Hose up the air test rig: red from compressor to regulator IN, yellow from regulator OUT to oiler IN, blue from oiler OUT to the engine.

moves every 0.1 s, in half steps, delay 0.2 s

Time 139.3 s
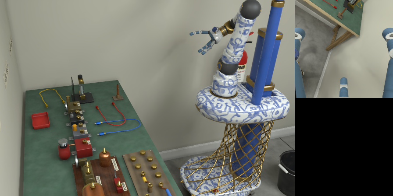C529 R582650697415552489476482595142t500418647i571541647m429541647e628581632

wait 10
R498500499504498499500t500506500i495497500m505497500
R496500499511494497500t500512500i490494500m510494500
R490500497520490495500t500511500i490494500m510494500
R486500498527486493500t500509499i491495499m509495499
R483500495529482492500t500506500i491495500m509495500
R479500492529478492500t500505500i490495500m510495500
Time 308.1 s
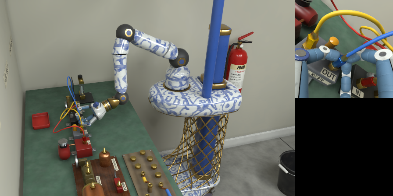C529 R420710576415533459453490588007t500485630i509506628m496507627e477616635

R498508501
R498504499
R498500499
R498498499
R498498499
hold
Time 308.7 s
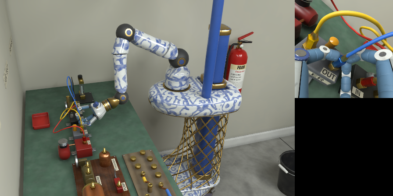C529 R420710576415533459453490588007t500485630i509506628m496508627e477616635

hold
Rt500511493i488492491m510492491
Rt500500499i499500500m501500500
Rt500499500i501500500m499500500
Rt500499500i501500500m499500500
Rt500499500i501500500m498500500
Rt500498499i502501499m498501500
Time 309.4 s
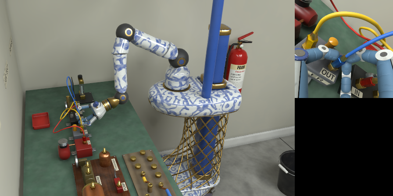C529 R420710576415533459453489588010t500482631i509507629m495509628e477616635

Rt500497499i503501499m497501500
Rm497501500
Rt500499500m497501500
Rt500501500m499500500
Ri501501501m498500501
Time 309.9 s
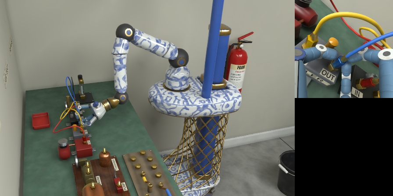C529 R420710576415533459453489588016t500479630i512508628m492510628e477616635

Rt500501501i503501503m495500503
Rt500500502i504501504m494500504
Ri504501503m494500504
R502498501m496500502
R502496501
R503494503m498500500
R507490504i501501500
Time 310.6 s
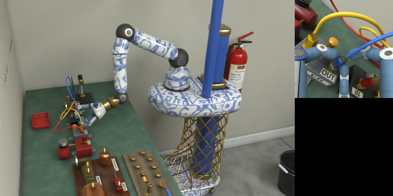C529 R420710576415533459453489588022t500480632i516509632m484510632e477616635

R514484508t500496500i504503500m496502500
R520478510
R525470513t500495500i504502500m496503500
R533460515t500496500i504502500m496502500
R536450518501496498500t500496500i504502500m496502500
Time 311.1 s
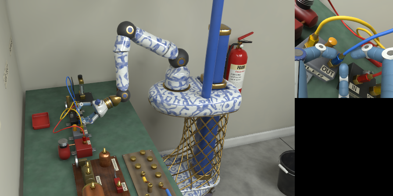C529 R423707577415533459453489588029t500477632i519511632m481511632e479612636

R536442518504492493500t500495500i504503500m496502500
R538434521507488490500i503502500m497502500
R543426524508484488500t500494503i505503503m495503503
R544426522508484486500t500497501i503502501m497502501
R540434521508486488500t500495504i506503505m494503505
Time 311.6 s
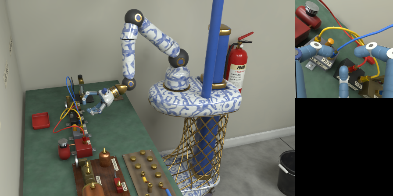C529 R432694582419537456449489585042t500471632i525515632m475514632e490596642

R533446515507488490500
R523462513505490491500t500496504i504502505m496503505
R510478507i502501503
R503490503
hold
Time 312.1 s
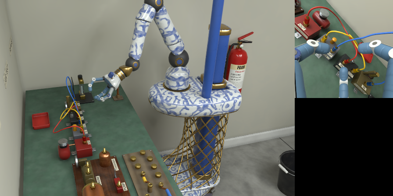C529 R442679586428548449438490578057t500464637i532518638m468518638e513579651

hold
Rt500499501
hold
hold
hold
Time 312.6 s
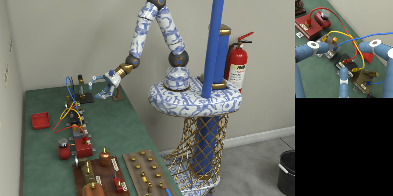C529 R443677587429549449437490577059t500463639i533519640m467519640e515578652

hold
hold
hold
hold
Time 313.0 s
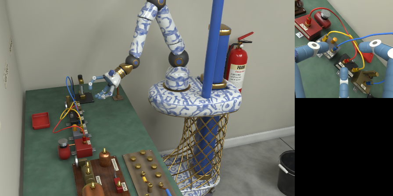C529 R443677587429548449437490577060t500462640i533519640m467519640e515578652

hold
R500500500
done
